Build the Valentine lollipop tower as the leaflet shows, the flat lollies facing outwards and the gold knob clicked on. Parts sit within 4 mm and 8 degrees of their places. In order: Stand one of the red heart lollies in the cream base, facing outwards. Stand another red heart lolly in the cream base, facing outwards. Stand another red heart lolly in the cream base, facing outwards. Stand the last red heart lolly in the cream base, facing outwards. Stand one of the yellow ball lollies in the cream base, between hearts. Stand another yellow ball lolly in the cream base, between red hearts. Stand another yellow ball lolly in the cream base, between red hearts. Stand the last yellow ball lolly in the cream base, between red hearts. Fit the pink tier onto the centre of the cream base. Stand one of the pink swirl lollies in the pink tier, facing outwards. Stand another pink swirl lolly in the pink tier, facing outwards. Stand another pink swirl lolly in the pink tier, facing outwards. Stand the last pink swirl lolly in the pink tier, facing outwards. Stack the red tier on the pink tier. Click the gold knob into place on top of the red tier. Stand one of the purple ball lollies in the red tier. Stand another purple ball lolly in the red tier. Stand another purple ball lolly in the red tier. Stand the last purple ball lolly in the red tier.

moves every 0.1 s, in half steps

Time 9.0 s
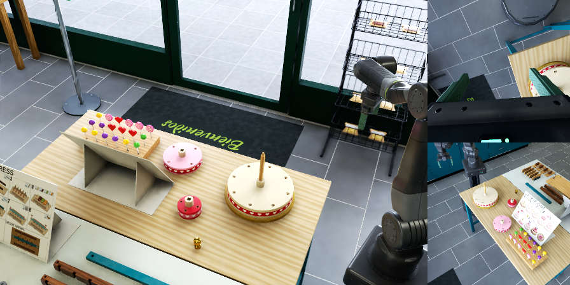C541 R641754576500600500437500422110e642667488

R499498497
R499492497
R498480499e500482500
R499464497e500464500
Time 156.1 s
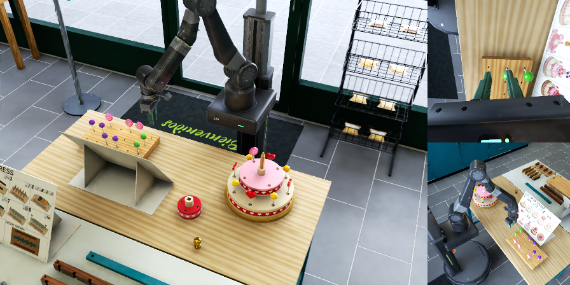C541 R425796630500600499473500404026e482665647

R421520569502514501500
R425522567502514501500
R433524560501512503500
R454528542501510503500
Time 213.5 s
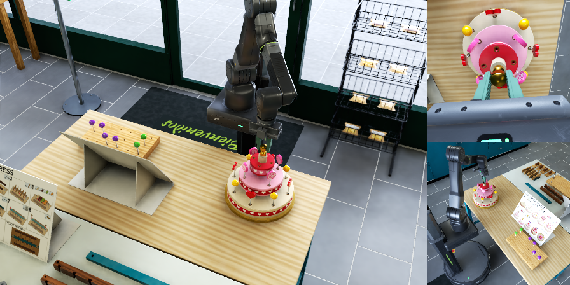C541 R542773557500600500590500457026e537662633

R498510503
R499498502
hold
hold
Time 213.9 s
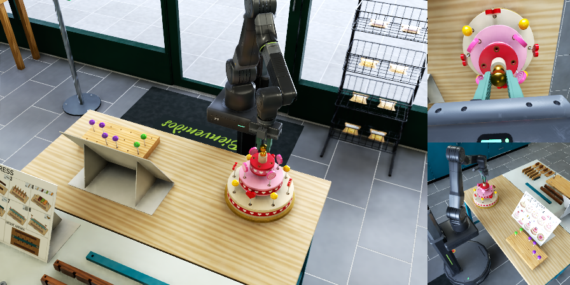C541 R542773557500600500590500457026e537662633

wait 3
R498500503
R498504503
R498506503
R498510503
R498514503
R498518503
R498520503
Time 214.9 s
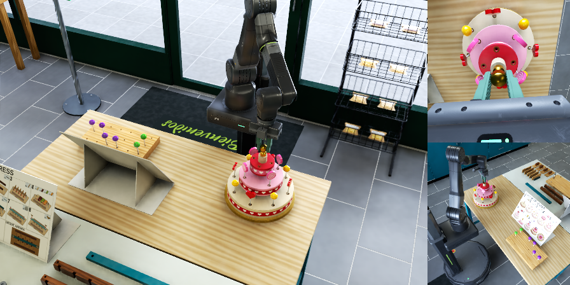C541 R542773557500600499590500457026e537662632

R498522503
R498526503
R498500499500500500500
R499500502
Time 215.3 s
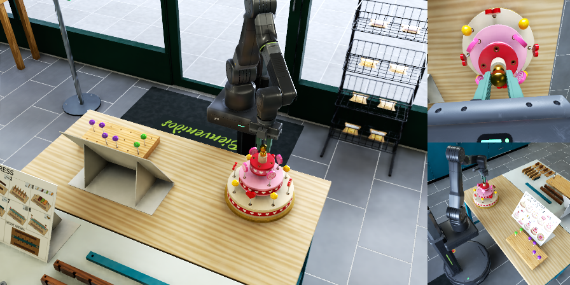C541 R542773556500600499590500457026e537662633

R499500502500500500500
hold
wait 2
R498500503
R498496503502500501500
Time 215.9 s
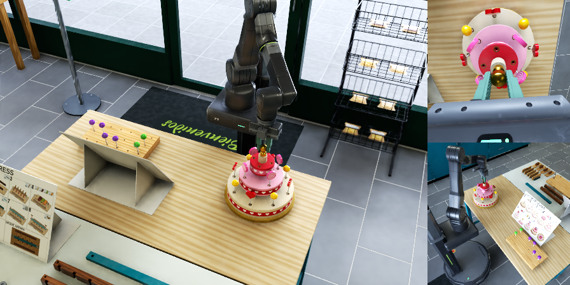C541 R542773556500600499590500457026e537662633

R498492503
R498490503
R498498503500500500500
hold
hold
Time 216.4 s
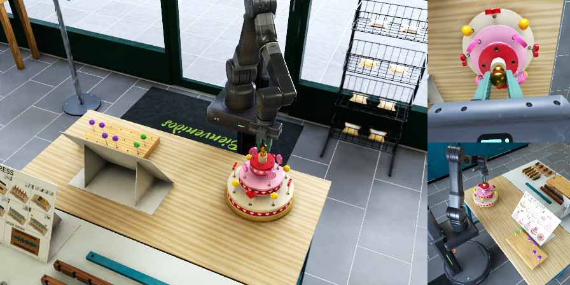C541 R542773556500600500590500457026e537662633

hold
hold
hold
R498498503500500500516
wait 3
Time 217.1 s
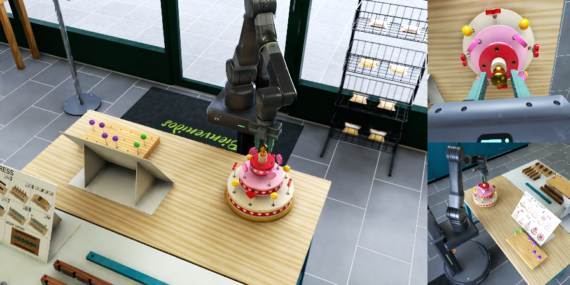C541 R542773557500600500590500457042e537662633

R499494502
R499480502
R498464503
R491450507500502500500
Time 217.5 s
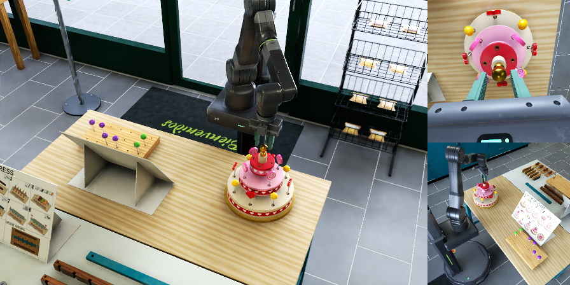C541 R542768557500600500590500457042e537661635

R477446512500504500500
R443466524500508500500
R416494536500512500500
R403512542500514500500
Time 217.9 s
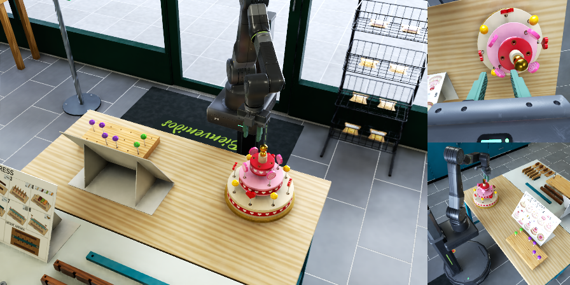C541 R528763562500600500587500451042e532658641

R403520542500514500500
R403524542500514500500
R404524540499514502500
R404524540501514503500
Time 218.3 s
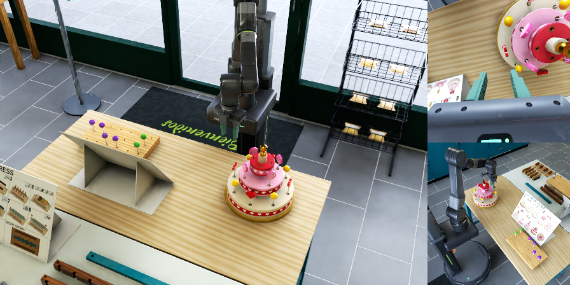C541 R507768571501600500581499442042e525656645

R404526540502512501500
R404526540500512500500
R404526540499514502500
R405526541501514503500
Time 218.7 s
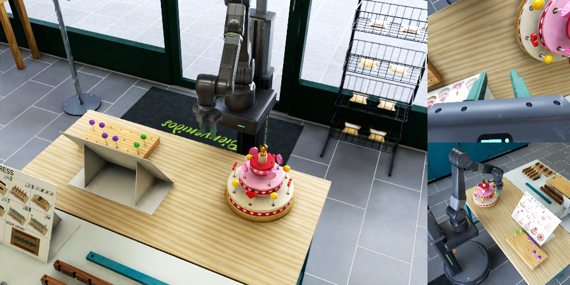C541 R487774580501600500575499434042e518657644

R404526540501512503500
R404526540501512503500
R404526540500514500500
R404524540500514500500
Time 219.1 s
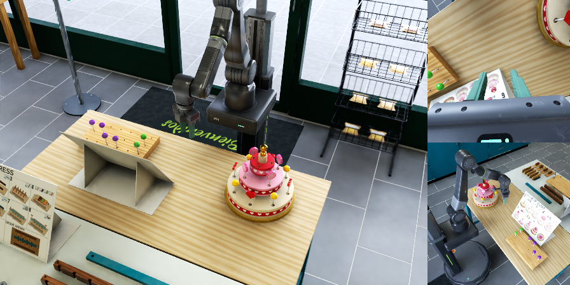C541 R466780588501600500568499427042e509658642

R404524540501514503500
R405526538501514503500
R406526539499514502500
R405526541499512502500
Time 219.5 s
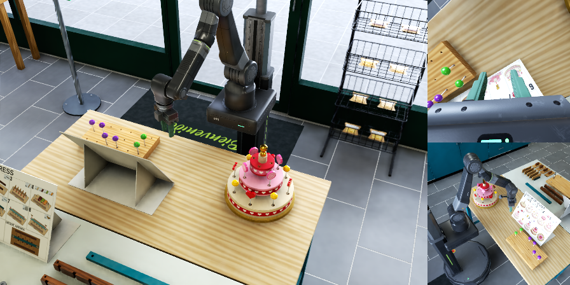C541 R447785596501600500561499421042e498662639

R404524540502512501500
R405524538502514501500
R405524538501514503500
R405526541501514503500
